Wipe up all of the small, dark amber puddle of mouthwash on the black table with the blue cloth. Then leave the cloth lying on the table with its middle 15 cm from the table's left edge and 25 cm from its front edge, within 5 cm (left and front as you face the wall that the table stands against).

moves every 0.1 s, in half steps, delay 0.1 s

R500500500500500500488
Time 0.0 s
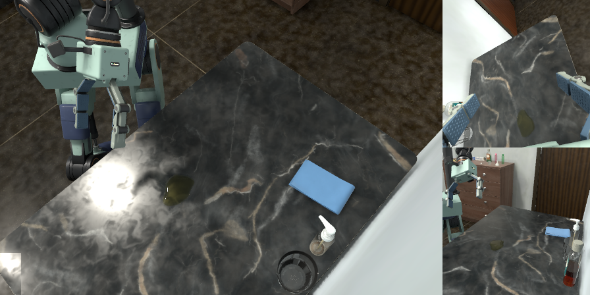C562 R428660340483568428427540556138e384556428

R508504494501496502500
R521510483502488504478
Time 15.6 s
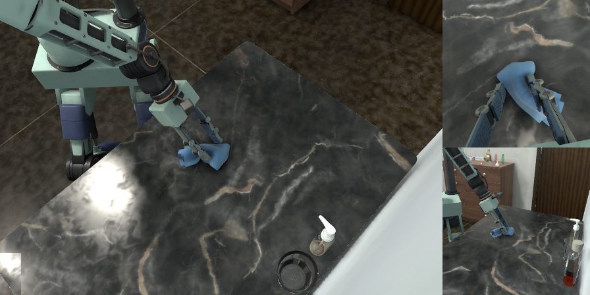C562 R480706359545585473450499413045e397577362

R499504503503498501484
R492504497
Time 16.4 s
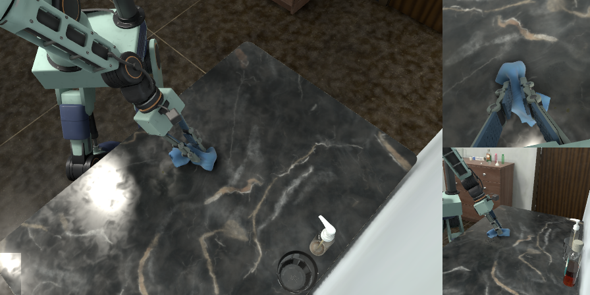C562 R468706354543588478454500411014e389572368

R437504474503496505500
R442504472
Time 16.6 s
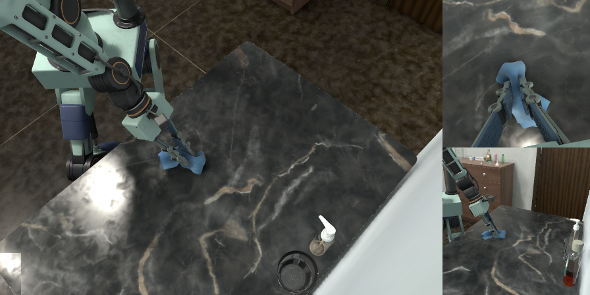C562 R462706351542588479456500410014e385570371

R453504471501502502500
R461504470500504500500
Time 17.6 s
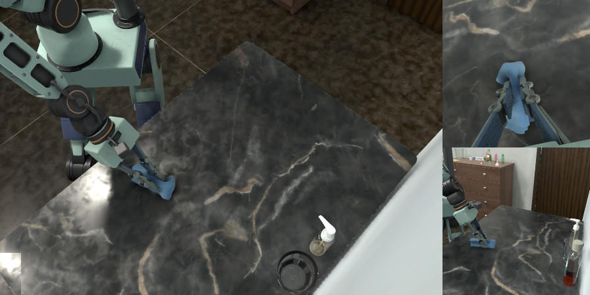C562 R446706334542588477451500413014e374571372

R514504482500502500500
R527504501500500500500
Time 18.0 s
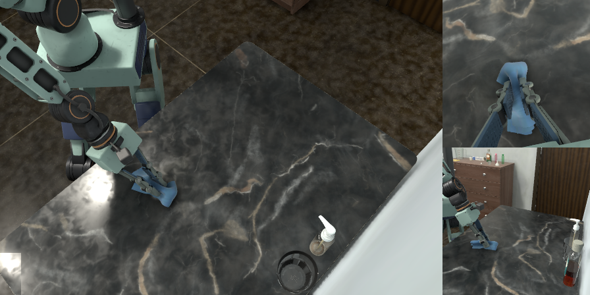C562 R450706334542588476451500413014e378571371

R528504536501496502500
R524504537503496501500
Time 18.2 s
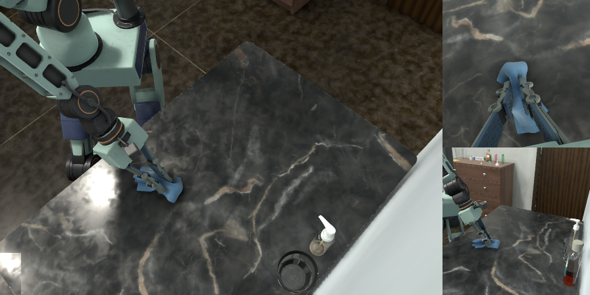C562 R453706337542588477452499412014e380571371

R524504537503496501500
R524504537503496501500
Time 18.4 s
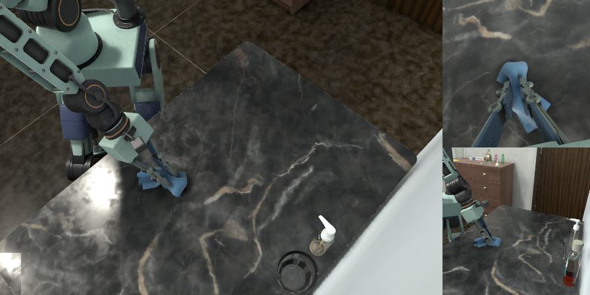C562 R455706340541588478453499412014e382570372

R527504538503496501500
R533504542503496501500
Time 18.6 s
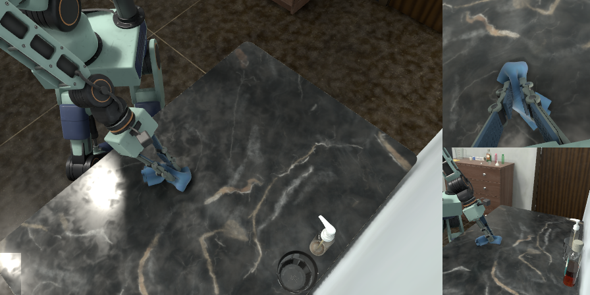C562 R458706344541588478455499411014e384570372

R540504543
R554504543499498498500
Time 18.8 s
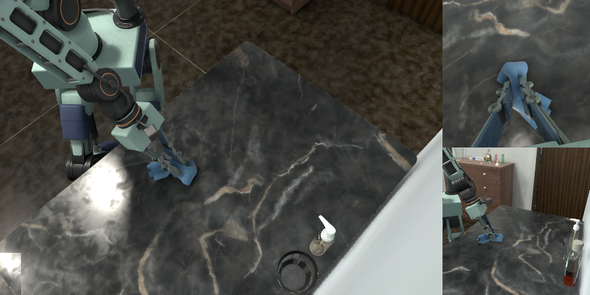C562 R462706348541589479455500411014e387570372

R563504541498498496500
R570504540499500494500
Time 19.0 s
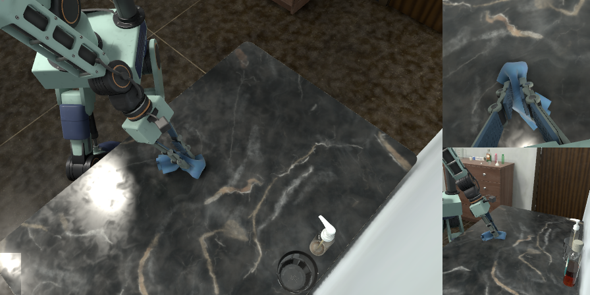C562 R470707353543588478456499410014e390571369

R573504538499500494500
R562504533499500494500
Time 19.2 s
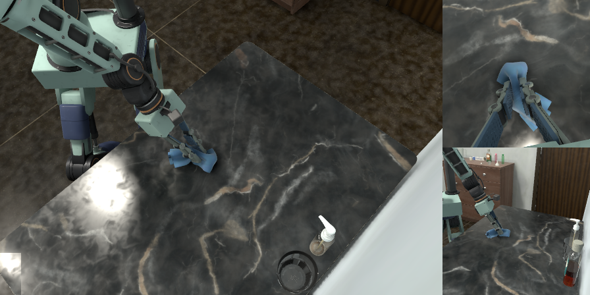C562 R476707356544587477455499411014e394574366

R550504527500500496500
R528504518
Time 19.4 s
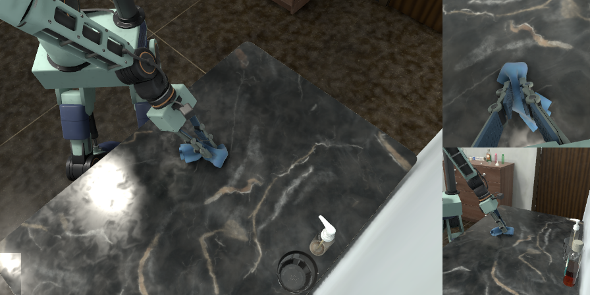C562 R481707359545586477455500411014e398576364

hold
hold
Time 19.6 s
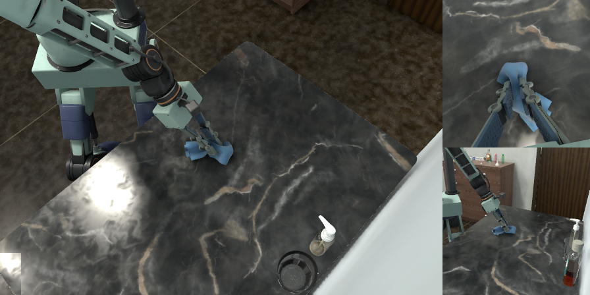C562 R482707360546586477455499411014e399576363

R501504502
hold
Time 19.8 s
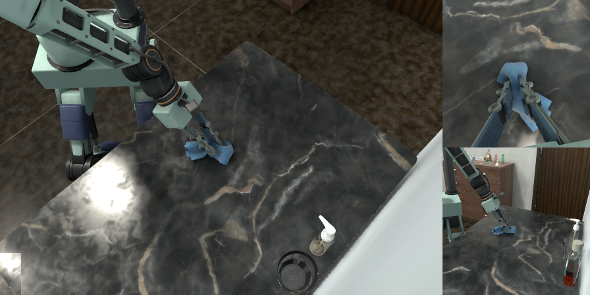C562 R482707360546586477455500411014e399576363

R504504505
R525504515499500498500
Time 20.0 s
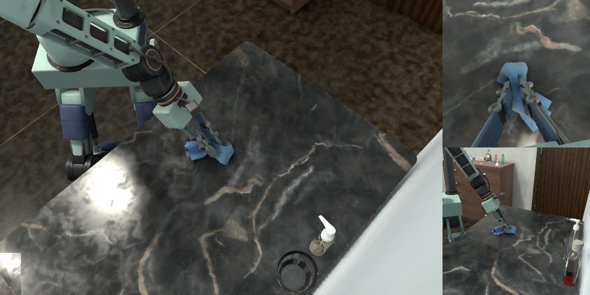C562 R483706360546586477455500411014e399576363

R547504529498500496500
R570504540498498496500
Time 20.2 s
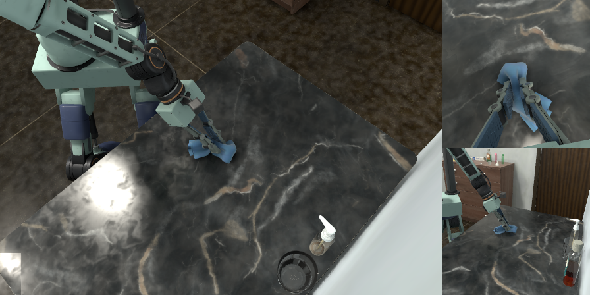C562 R487707362547585476455499411014e402578362

R583504549499496494500
R591504552499496494500
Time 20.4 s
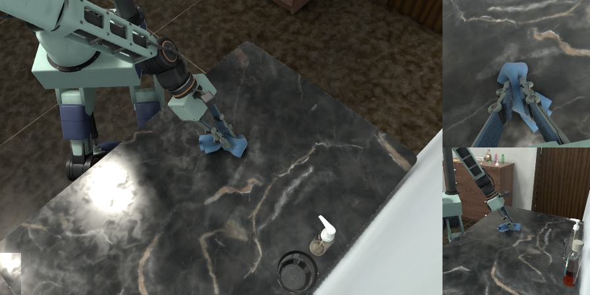C562 R496707367549584476456500410014e410581360

R592504554499496494500
R593504556497496495500
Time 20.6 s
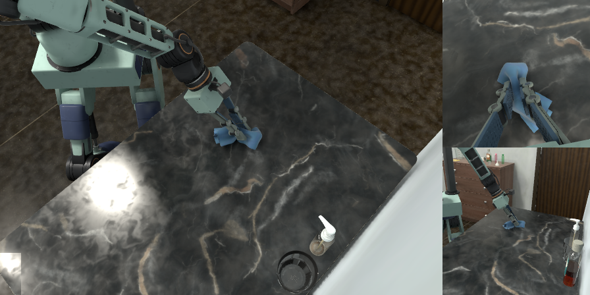C562 R506707373551583476457500410014e418584360

R591504557497496493503e577542499
R583504549
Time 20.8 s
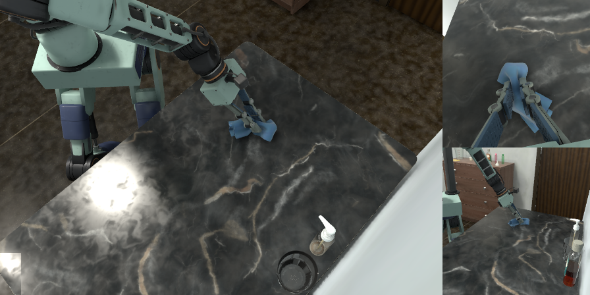C562 R515707378553581475458499409015e426588361

R571504544499496494521
R556506533499496494500
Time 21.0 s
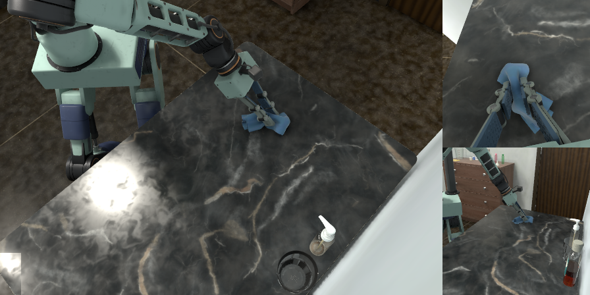C562 R523707383554580475459499409023e432591362

R537506522500498496500
R521506512
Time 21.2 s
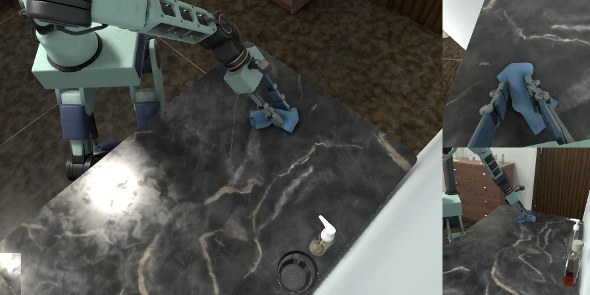C562 R527706385556579475460499409036e436592363

hold
hold
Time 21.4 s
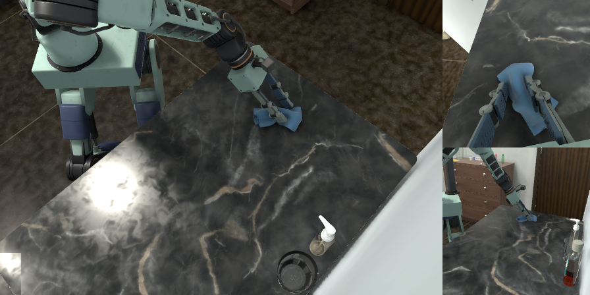C562 R528706386556579475460500409036e437593363

hold
R499484503500498500508
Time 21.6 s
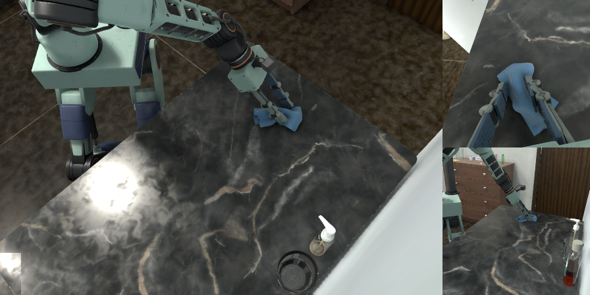C562 R528706386556579475460500409036e436593363

R497460504500498500528
R487434506e459450521
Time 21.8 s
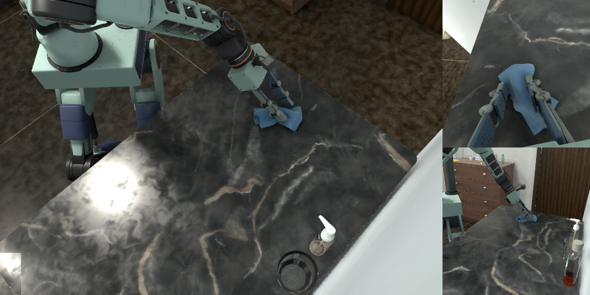C562 R528702386557579475460499408044e434589365

R474420510502500499540
R461414516500500500532
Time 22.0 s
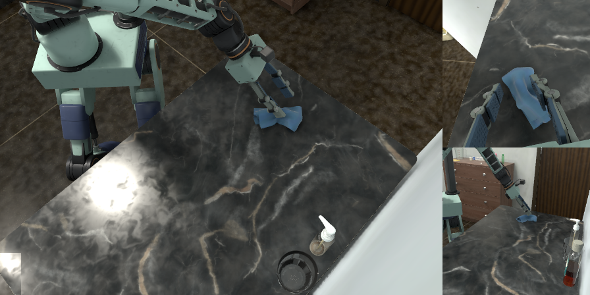C562 R525694387557579476460500408070e428582368

R457410520500500500540
R455412521e420426564
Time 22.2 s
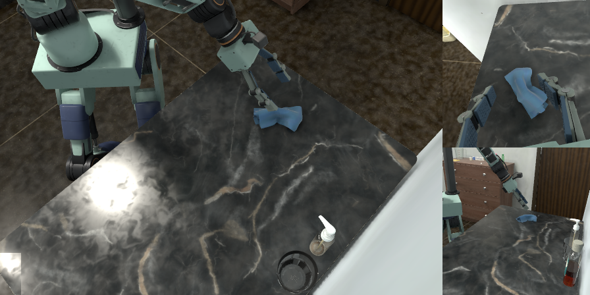C562 R521684389557578475460500408098e420574375

R456420519500500500522e421438566
R465438514e434454558
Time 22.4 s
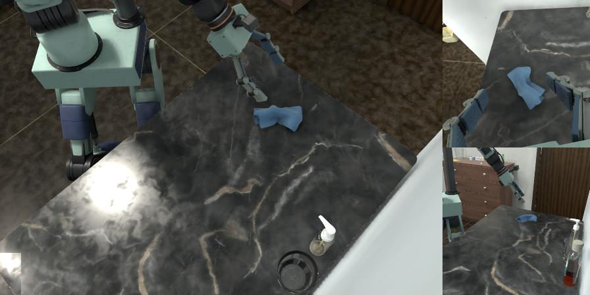C562 R516675391557578476460500408115e411566382

R476456511
R489478505
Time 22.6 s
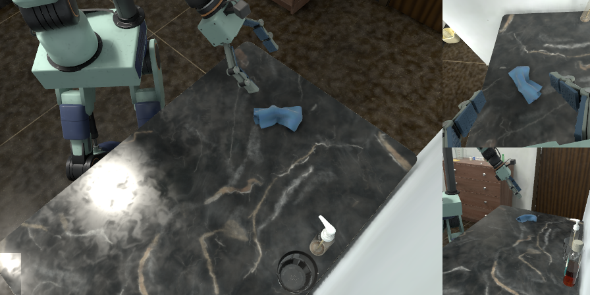C562 R513670392557578475460500408120e406563387

R496494502
hold
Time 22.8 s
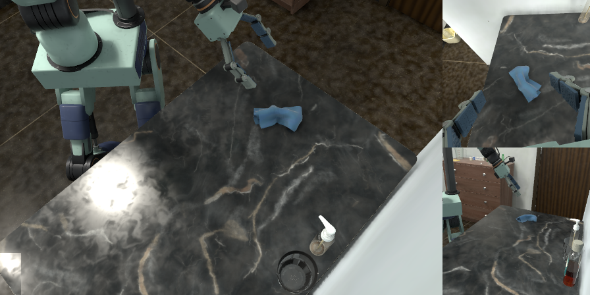C562 R512669393557578476460500408120e405563388

R500500500
hold
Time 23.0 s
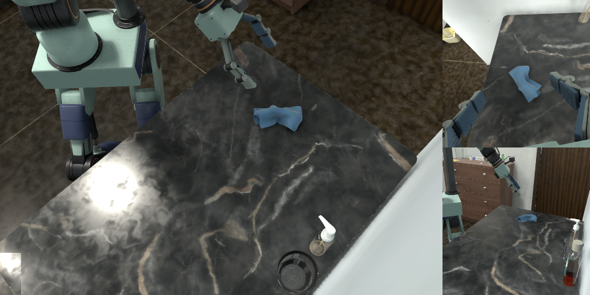C562 R512669393557578476460500408120e405563388

hold
hold
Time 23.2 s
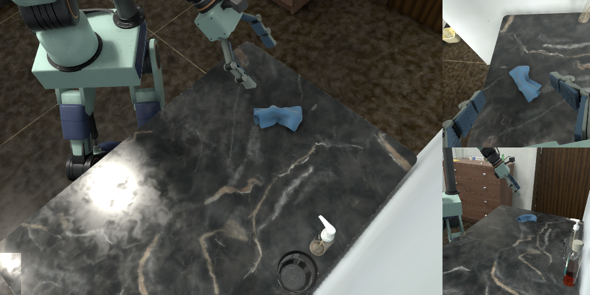C562 R512669393557578476460500408120e405563388

hold
hold
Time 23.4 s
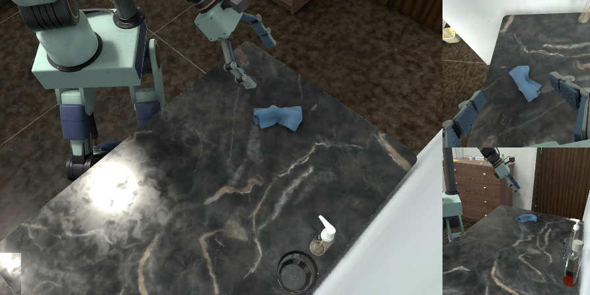C562 R512669393557578476460500408120e405563388

hold
hold
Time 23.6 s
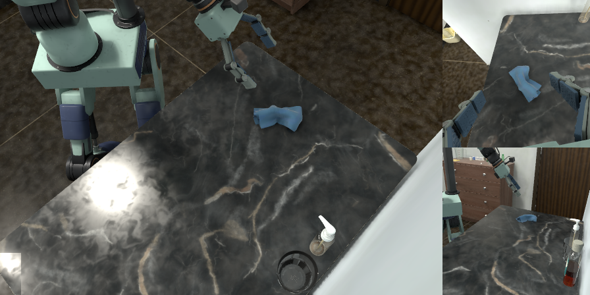C562 R512669393557578476460500408120e405563388

hold
hold
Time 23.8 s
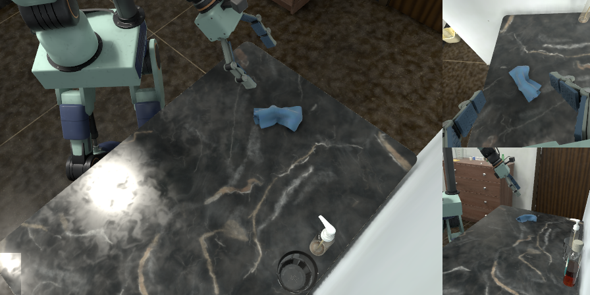C562 R512669393557578476460500408120e405563388

hold
hold
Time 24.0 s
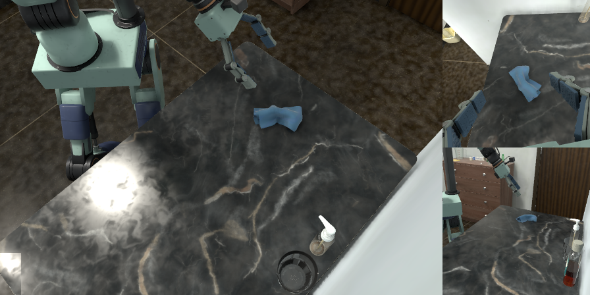C562 R512669393557578476460500408120e405563388

hold
hold
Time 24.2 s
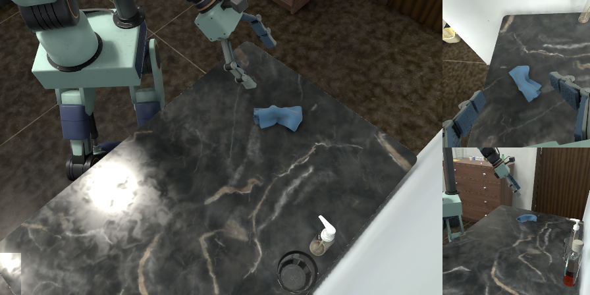C562 R512669393557578476460500408120e405563388

done
